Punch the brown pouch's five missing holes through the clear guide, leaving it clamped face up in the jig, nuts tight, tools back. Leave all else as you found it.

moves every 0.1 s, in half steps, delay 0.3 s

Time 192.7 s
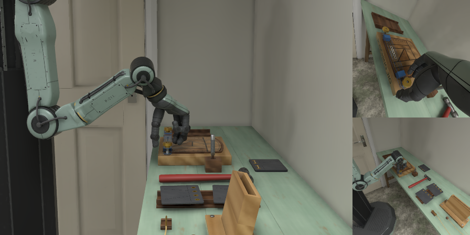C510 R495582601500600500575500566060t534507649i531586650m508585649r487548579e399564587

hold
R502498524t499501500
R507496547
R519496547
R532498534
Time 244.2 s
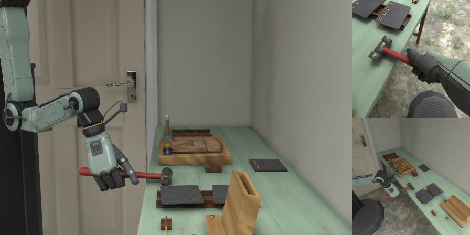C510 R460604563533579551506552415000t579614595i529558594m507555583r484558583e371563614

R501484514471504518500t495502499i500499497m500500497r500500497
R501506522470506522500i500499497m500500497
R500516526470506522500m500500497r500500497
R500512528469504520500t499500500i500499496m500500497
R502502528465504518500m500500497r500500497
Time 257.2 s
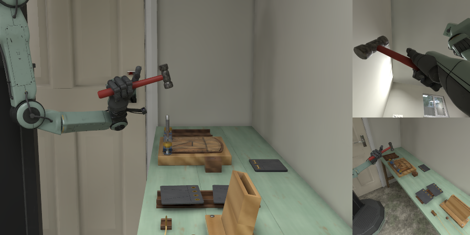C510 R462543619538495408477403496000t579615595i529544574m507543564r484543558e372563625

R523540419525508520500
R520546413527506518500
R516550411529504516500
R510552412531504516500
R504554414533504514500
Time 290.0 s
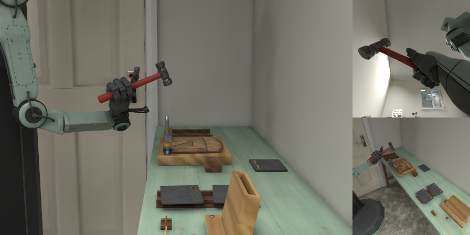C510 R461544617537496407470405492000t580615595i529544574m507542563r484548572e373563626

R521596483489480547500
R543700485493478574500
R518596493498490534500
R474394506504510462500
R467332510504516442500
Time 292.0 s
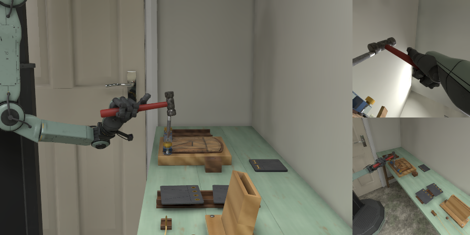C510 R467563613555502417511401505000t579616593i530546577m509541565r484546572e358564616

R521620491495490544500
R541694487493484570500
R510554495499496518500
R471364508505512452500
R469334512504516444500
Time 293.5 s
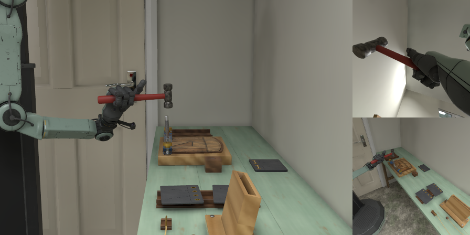C510 R464552614553496415498400503000t580615595i529543574m507543564r484547572e360564618

R519592491498492532500
R478396503504510462500
R469330510504516442500
R479390509502510464500
R498512500498500506500
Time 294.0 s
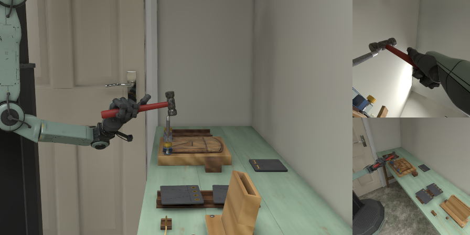C510 R467562613555502417510401504000t580616593i530546577m509541564r484547572e358564616

R527646490495488552500
R539682485496484564500
R502512496502498502500
R467348508503516448500
R471342510501516450500
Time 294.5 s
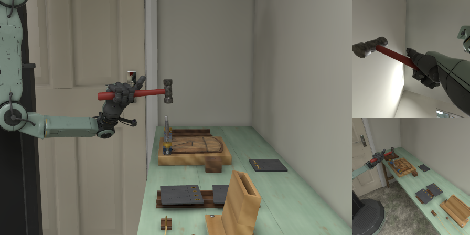C510 R465555614553498415504400505000t580615595i529544574m507543564r484547572e359564617

R486430505502508476500
hold
hold
hold
R500496500
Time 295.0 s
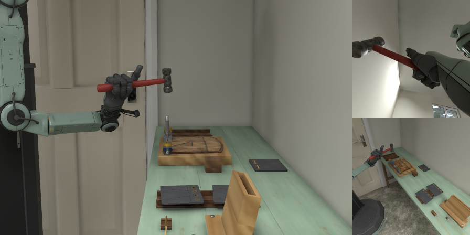C510 R462539615548490413485401503000t580615595i529544574m506545565r484548571e362564619

R500498494504500498500
R505504482508502501500
R510516467512504503500
R517526449518506507500
R523534431521506511500
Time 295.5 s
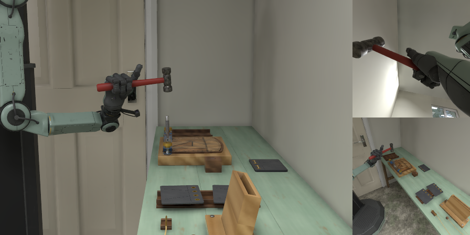C510 R462539614548489413485401504000t580615595i529544574m506545565r484548571e362564618

R523542419525506514500
R517546417527508514500
R512550415529508512500
R510554414531506510500
R504556416534506508500
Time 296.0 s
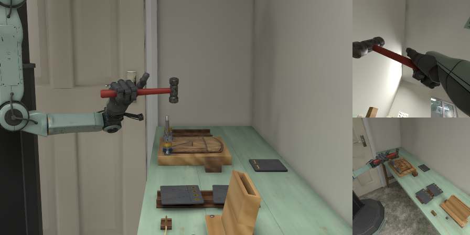C510 R468548598543507410496401490000t580615595i529544574m506545565r484548571e361564619

R499558418536506506500
R493560419536506502500
R489560419538506500500
R487562421540506499500
R483562423540506495500
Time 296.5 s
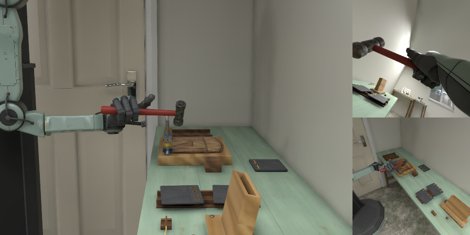C510 R469565574534537414506407463000t580615595i529544574m506545565r484548571e359564619

R477562424543506489500
R474562434545508485500
R476558444545506485500
R480554465543506485500
R487556487543504487500
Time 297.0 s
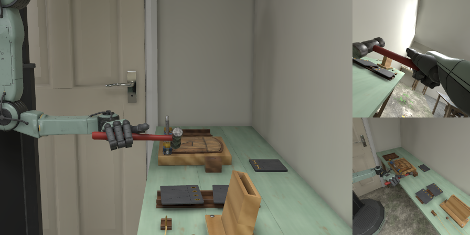C510 R466583555530563428504424435000t580614595i529544574m506545565r484547571e358564621

R494558506543502491500
R497554514540500495500
R499546518536500498500
R499538514528500498500r500501497
R499528508518500497500
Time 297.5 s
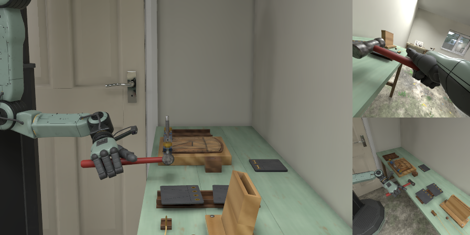C510 R461603546534585460494460409000t580615595i529544575m506545565r484547571e358564622

R500520506510500497500
R500514504r500501497
R500512500
R500510500498500500500i500501498m500501498r500501499
Ri499507519m500502523r501504521
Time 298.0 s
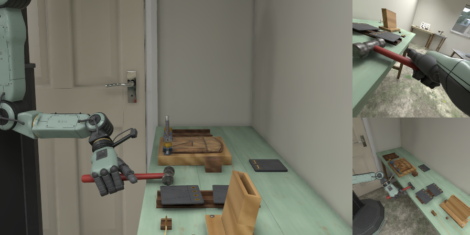C510 R461614550533592480494481402000t580615595i529544575m506545565r484547571e359564622

R498504500i500530543m500521552r500528548
Ri501550546m500550562r499541550
R500500500i502546529m500555543
Ri501523509m500531514r499519510
Ri501509502m500514503r499512503
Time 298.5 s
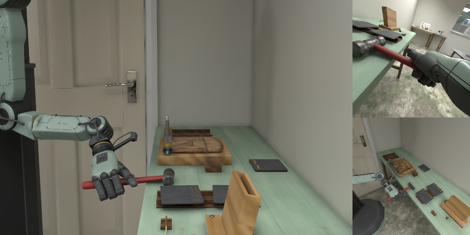C510 R461617550533592480494481402000t580615595i528551597m506546590r485551595e360564622

Rm500506501
Rm500505502
hold
hold
hold
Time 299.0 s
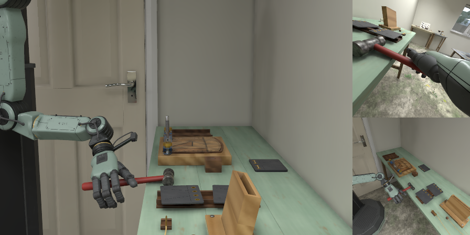C510 R461617550533592480494481402000t580615595i530596626m506599633r483593627e360564622

hold
R500502498
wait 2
R496488502
R492474505
R486458507
R479446509
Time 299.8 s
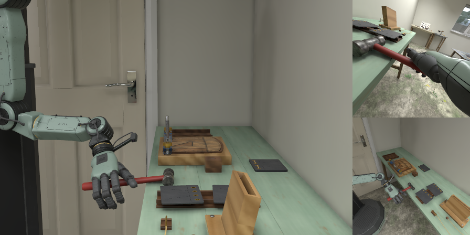C510 R461617550533592480494481402000t580615595i531597626m506601633r482595627e360564622

R475436510
R475432512
R479444509
R488460505
R492476503
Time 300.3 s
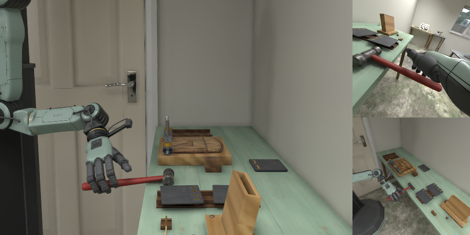C510 R457604552533592480494481402000t580615595i531597626m506601633r482595627e355563623

R496486504
R498494502
hold
hold
hold
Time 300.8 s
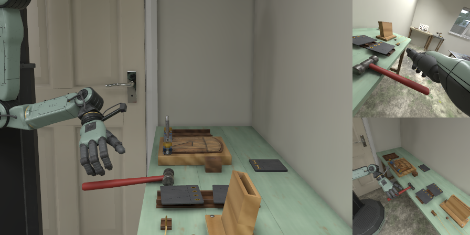C510 R453594554533592480494481402000t580615595i531597626m506601633r482595627e352563624

Rt508489507i499503507m500501501r500499500
Rt513456529i499511519m500505506r501487496
Rt494420548i500521522m501513512r502470484
Rt449398545i501526512m502521514r503459463
Rt432416524i501510504m501514508r503469461
Rt451456506i500500501m501509503r502485472
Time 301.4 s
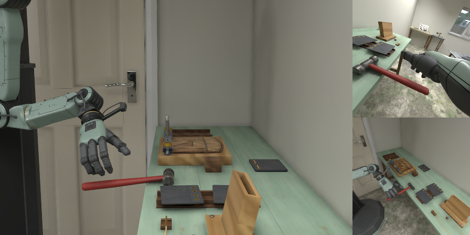C510 R453594554533592480494481402000t591588614i530606641m506605638r483586624e352563624

Rt480478496i500500501m500504501r501496489
Rt491491497r500499495
Rt493494498r500500498
R504498502500498500500t494506501i500495501m500496501
R515494511502492502500t498511501i500491501m500492500
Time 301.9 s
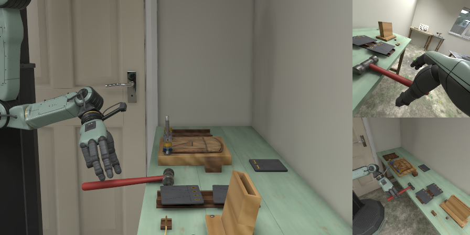C510 R453594554533592480494481402112t527493649i531623650m508625649r486548582e352563624

R528488524504486506500t499513501i500489500m500489500
R545482541503478510500t500511500i500490500m500489500
R559476554505470512500t500510500i500490500m500489500
R568470569505464514500t500511500i500490500m500489500
R571466581505458514500t500511500i500489500m500489500
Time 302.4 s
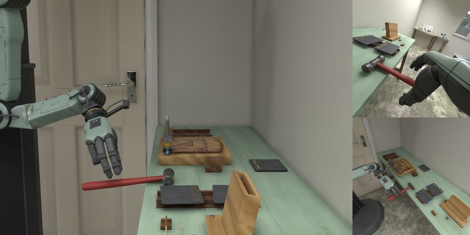C510 R457592558532593484502482402096t520500649i531613650m508616650r486548580e354563623

R566462589505454514500t500511500i500490500m500489500
R560460592505454514500t500510500i500489500m500489500
R554458596503452514500t500509500i500489500m500490500
R548458597501450514500t500508500i500489500m500490500
R541456601501448512500t500509500i500489500m500489500
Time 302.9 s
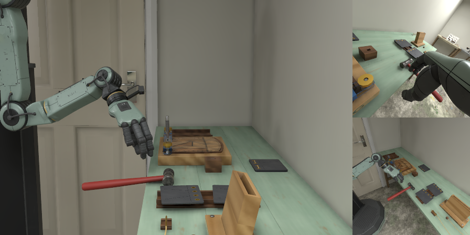C510 R475583580522598497541488409063t520516649i531597650m508599650r486548580e366564620

R535454603501448512500t500509500i500495500m500494500
R529452604499448512500t500503500i500496500m500495500
R523450602497446510500t500503500m500496500
R514454595496450506500t500503499i500496499m500497499r500500499
R509460583498456506500t500500499i500499500m500499500r501500500
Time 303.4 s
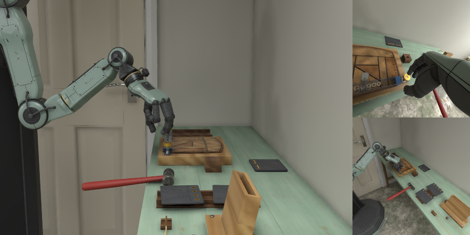C510 R486571608508600504579496439035t520530649i531582650m508584650r486548580e381562620

R504468562498466504500t500501500i500501500
R501476540498476502500i500501500
R500486524500484502500
R499492514502492502500r499500500
hold
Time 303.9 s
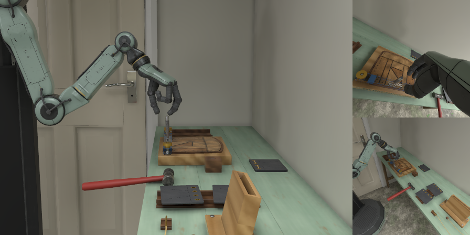C510 R489560630502600500597499475031t520531648i531580650m508581650r487548580e393560624

hold
R506510506
R509522513t500501500i500499500m500498500
R509530515t500504499
R509538513t500501500
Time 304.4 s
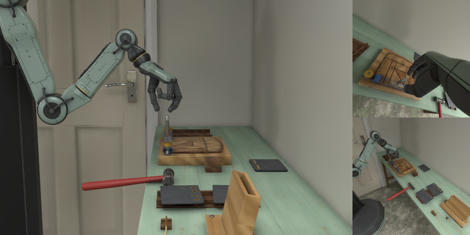C510 R489559633501600501598500480030t520532649i531580650m508581650r486548580e395559624

R505554508500498498500
R502566504t500500501m500498500
R500554502t500503500i500496500m500496500
R500534502t500504499i500499500m500498499r500500499
R502522502t500502500m500499500r501500500
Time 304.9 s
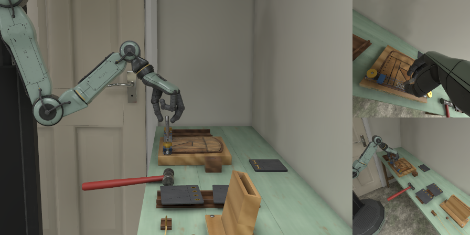C510 R491571636501600501598500481027t520533649i531579650m508579650r486548580e390560625

R502518500i500499500m500499500
R500516500t500502500
R500512500t500501500i500500501
R500506500i500501500r499500500
R500502500t500499500i500499500
